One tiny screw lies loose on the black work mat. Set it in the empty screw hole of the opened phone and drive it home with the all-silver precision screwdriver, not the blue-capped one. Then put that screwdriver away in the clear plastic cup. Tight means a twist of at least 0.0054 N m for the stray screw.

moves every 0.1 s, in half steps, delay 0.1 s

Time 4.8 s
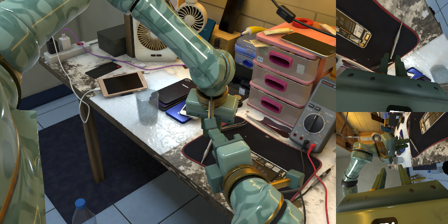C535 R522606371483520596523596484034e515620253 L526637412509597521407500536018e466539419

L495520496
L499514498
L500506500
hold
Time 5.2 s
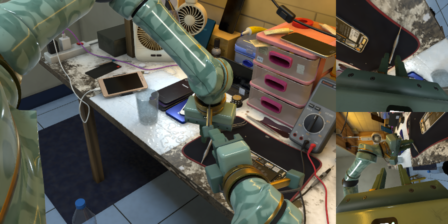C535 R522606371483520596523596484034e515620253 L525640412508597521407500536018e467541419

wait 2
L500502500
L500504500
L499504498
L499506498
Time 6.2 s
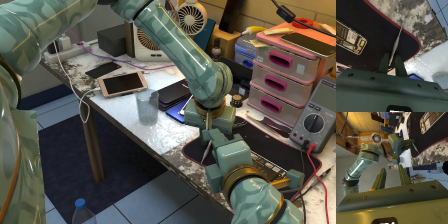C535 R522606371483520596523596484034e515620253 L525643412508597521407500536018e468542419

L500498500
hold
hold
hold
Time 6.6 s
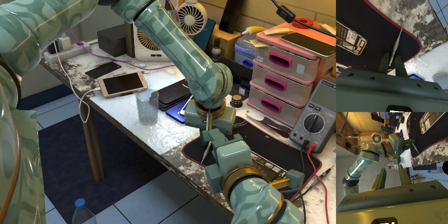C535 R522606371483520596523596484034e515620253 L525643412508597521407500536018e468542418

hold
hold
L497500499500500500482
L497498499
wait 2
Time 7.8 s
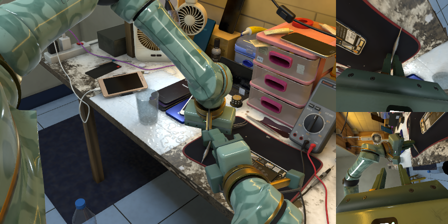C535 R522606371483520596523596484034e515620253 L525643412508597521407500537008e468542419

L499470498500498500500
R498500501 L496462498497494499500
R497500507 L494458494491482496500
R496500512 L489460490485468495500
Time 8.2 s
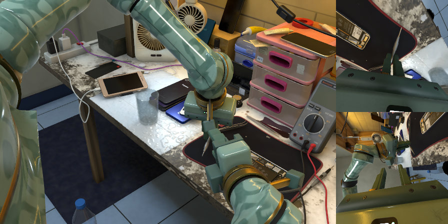C535 R522606372483520596523596484034e515620254 L525636412508598520406501533008e466539419

R496502517 L485468488482456495500
R496504519 L482478486478448495500
R495504522 L480482484473442495500
R493504523 L480480484473440498500e465500512
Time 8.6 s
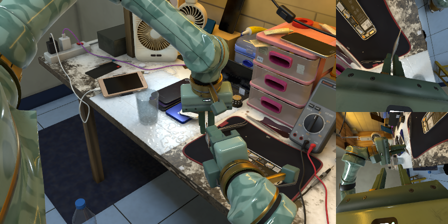C535 R521607376483520596523596484034e514619257 L522630409507599508400508497008e460535421

R493502523 L479480482474438500500
R495504522 L479480482473438503500
R496502519 L480480484474440507500
R496504519 L482480483475442509500
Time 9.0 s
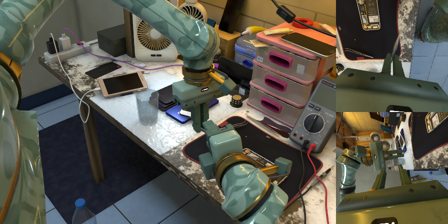C535 R520608381483520596523596484034e513618261 L518625405507599491413502451008e453534423

R495504522 L480480484476442510500
R495504522 L480480484475440513500
R495502522 L480480484476442515500
R497502521 L482480483476444518500
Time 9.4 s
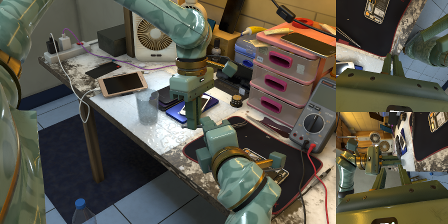C535 R519609386483520596523596484034e512617265 L514621402505597476445483419008e448533424

R495504522 L480480484475444520500
R494504520 L480478484476444522500
R495504518 L483480485478450521500
R495502515 L485484488481460519500
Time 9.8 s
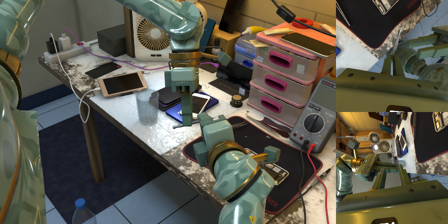C535 R519610391483520596523596484034e511616270 L510616399504592461487462409008e444532424

R497502511 L487488491488472515500
R500500507 L494492494492482510500e489510505
L497496495496490505500
L497498499
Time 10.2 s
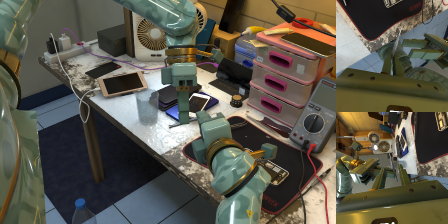C535 R518610393483520596523596484034e510615272 L508614397504589454509454412008e441532424

hold
hold
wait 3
R497500507
R496502512
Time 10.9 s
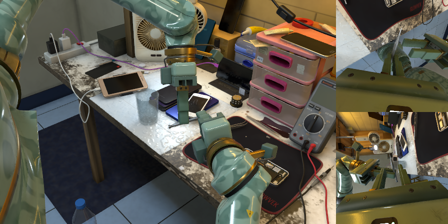C535 R518610393483520596523596484034e510615272 L508614397504589454510454412008e441532425

R494502520
R493504526500500500484
R493506530
R493506530e500482526
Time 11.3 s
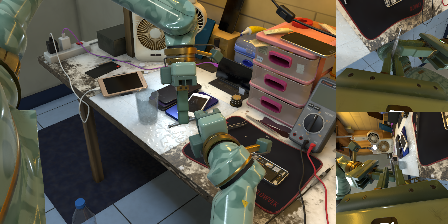C535 R517611398483520596523596484018e509613276 L508614397504589454510454412008e441532425

R495504522e506482517
R497502514e506486510
Re505494504
R501500502
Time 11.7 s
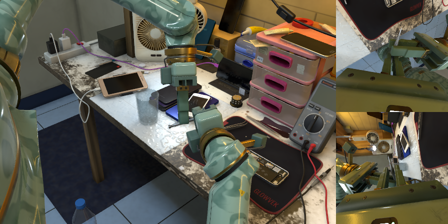C535 R516612403483520596523596484018e510609280 L508614397504589454510454412008e441532424

R500498500
hold
hold
R499500498500500500482
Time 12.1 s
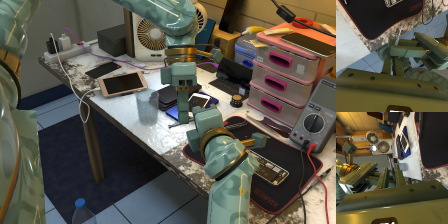C535 R516612403483520596523596484018e510609280 L507614397504589454510454412008e441532424

hold
hold
hold
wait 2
L500502500500500500515
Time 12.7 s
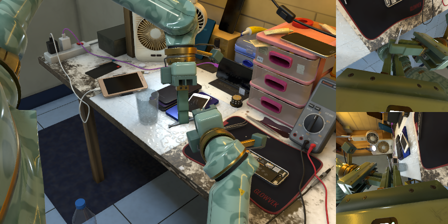C535 R516613403483520596524596484008e510609280 L507614397504589454510454412008e441532424

hold
hold
L499498498
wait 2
L502500499502496492500
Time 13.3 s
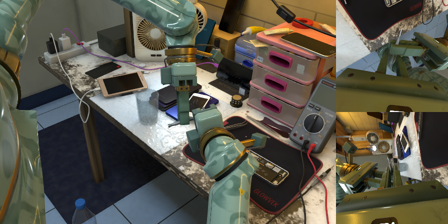C535 R516612403483520596523596484008e510609280 L507614397503589454510454412023e441532424

L503502498503490482500
L502504499504486472500
L503504501504480462500
L506504501506476456500
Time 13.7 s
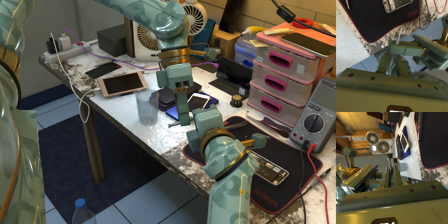C535 R516612403483520596523596484008e510609280 L508615397518588456510454412023e433536426

L505504497505476455500
L507504493504478453500e390678475
L510504496506476454500
L505504504506474456500
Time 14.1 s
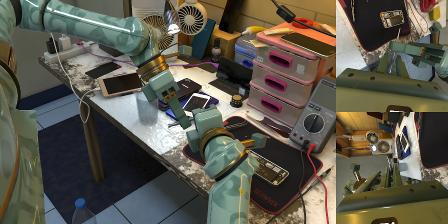C535 R516612403483520596523596484008e510609280 L510616396554577464509453412023e409563425

L502500503505476455500
L501500502506474454500
L501500502507474451500e446604395
L500498500507474451500
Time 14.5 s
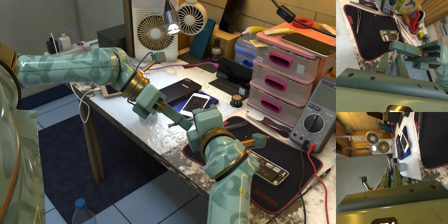C535 R516612403483520596523596484008e510609280 L511616397582554480510453412023e394592408

L497498499507474451500
L498496501506474449500
L498498501504474450500
L497496499505474452500
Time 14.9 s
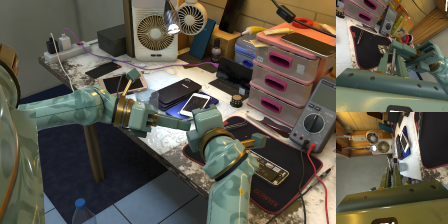C535 R516612403483520596523596484008e510609280 L511614397598519500509454412023e386609383

L494496501506476456500
L492496503504482465500
L494496501503486475500
L498496501500492486500
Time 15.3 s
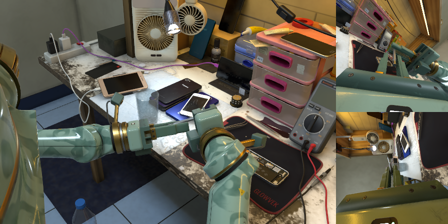C535 R516612403483520596523596484008e510609280 L510614397598487517510454412023e385610380

hold
L500498500
hold
hold
L498494501502500499494
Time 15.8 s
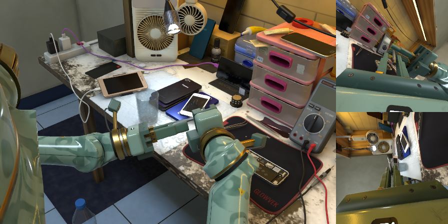C535 R516612403483520596523596484008e510609280 L510614397596481521510453412023e386611380

L497490499
L497490499
L497490499
hold
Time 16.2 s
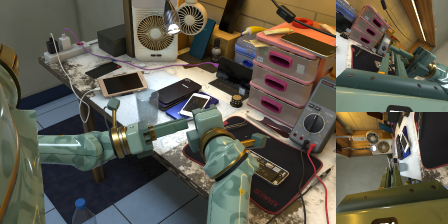C535 R516612403483520596523596484008e510609280 L509612398596481521510454412017e386611380

hold
hold
L498494501
L498492501
hold
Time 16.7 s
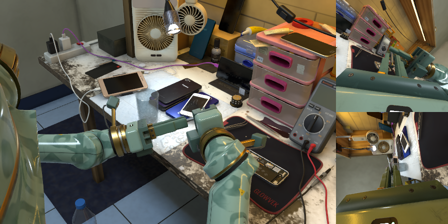C535 R516612403483520596523596484008e510609280 L509611398596481520509454412017e385611379

hold
hold
L499498498500500500484
hold
hold
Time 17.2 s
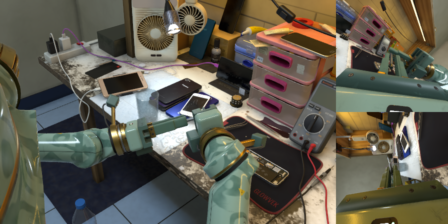C535 R516612403483520596523596484008e510609280 L509611398596481521510454412009e385611379

L499498498
hold
hold
R500498500500498500515
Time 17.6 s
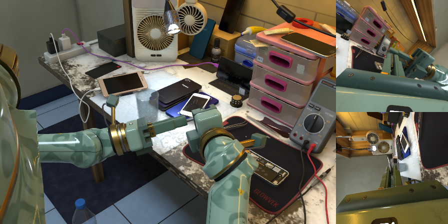C535 R516612403484520597523596484007e510609280 L509611398596481521511454412008e385611378

hold
hold
hold
hold
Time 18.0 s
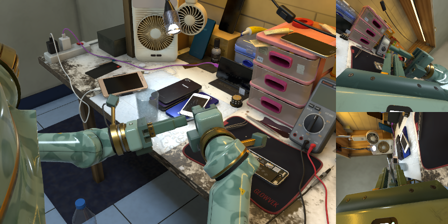C535 R516612403483520596524596484022e510609280 L509611398596481520509454412008e385610379

hold
R501498490
R503496479
R505494464 L502500499498500501500
R507492455498500501491 L507500503496500505500
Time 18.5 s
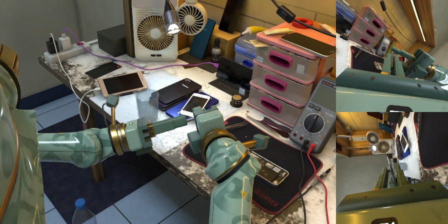C535 R517612401483520596524596484022e511610278 L509611398596481520509454412008e385610379

R506496461 L519500507491500515500
R504504472 L528502511485502526500e556580378
R501510487499498498500 L534504512481502531500e591586374
R501514502496498498500 L537510514478500537500e601564435
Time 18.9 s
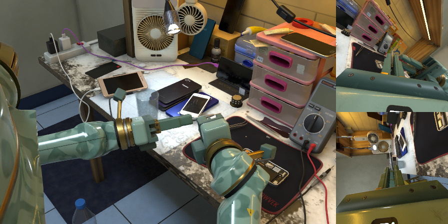C535 R518612393483521596523596483013e513614271 L513611400598492521514450415008e391620366

R499516510 L542512521475498544500e603544495
R497520511496500498500 L545512526473496548500e612530539
R497522511494498499500 L548510527472494553500e617514573
R499522513494498499500 L548510527472492553500e618496594
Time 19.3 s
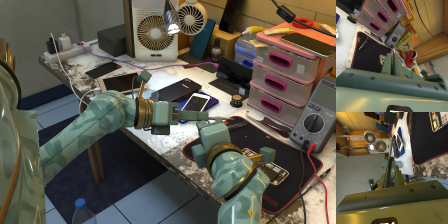C535 R518615394482524596525595481013e513613272 L522613404595525520531442425008e414631361

R499522513496498498500 L545508526472492553500e618478598
R497522511496498498500 L542506526475490554500e621462592
R497522511494500499500 L539504525476488555500
R497522511494500499500 L539502525476486553500
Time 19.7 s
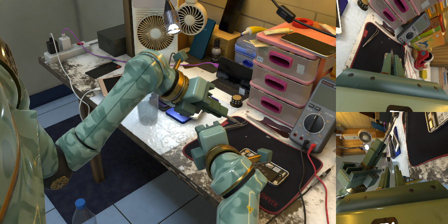C535 R518621397481527594526594478013e513611275 L533615410576563516558446440008e440627381

R497522511496498498500 L540500527478486552500
R497522511496498498500 L541498524481486552500
R497522511494498499500 L542496521484486553500e596406548
R497522511 L540496522485484552500e579388554
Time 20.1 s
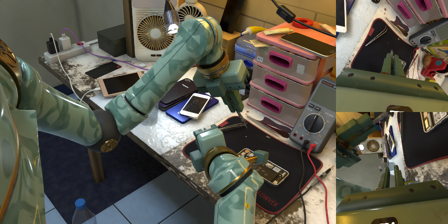C535 R517626399480531593528593475013e511610278 L542616415543590509582465455008e466612393

R497520511496500498500 L532500525486484546500e569388542
R498514508496500498500 L524506520488486538500e562410513
R499510506 L517514513493490526500
R499504503 L510522505497494514500
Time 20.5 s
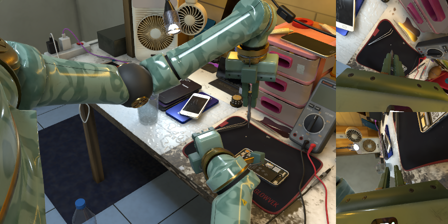C535 R517630402480534592529592472013e510608281 L550617420507600501594494468008e482589401

R498500501499498498500 L504524500499498506500
L502518499501500502500
R499500498500500500500 L499510498
L499504498
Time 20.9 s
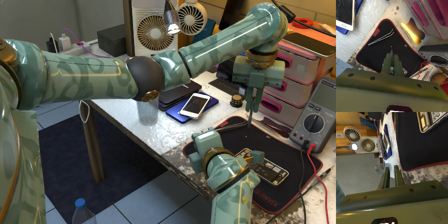C535 R517631402480535592530591472013e510607282 L552622421500600500595500470008e486586398

hold
hold
hold
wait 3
L502500503
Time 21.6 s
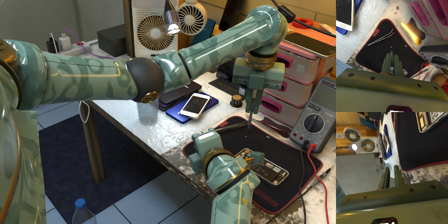C535 R517631402480535592529591472013e510608282 L552622421500600500595500470008e486586398

L504502507
L505504508
L504504507
L503502505
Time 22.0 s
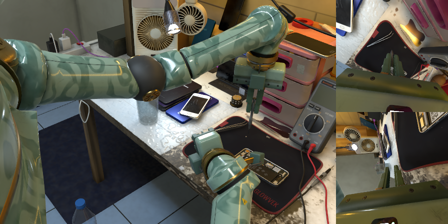C535 R517631402480535592529591472013e510608282 L553623423500600500595500470008e487585398

hold
hold
L499498498
hold
L499500498
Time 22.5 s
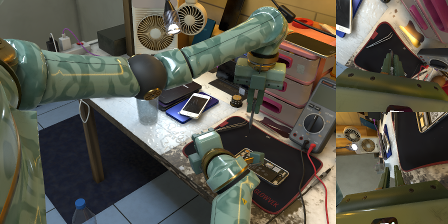C535 R517631402480535592529591472013e510608282 L553624423500600500595500470008e487584398

L499502498
L500504500
L500506500
L499504498
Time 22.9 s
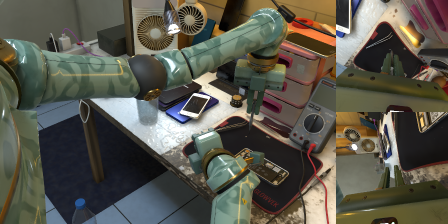C535 R517631402480535592529591472013e510608282 L553625423500600500595500470008e487584398

L499504498
L497504499
L497506499
L500498500
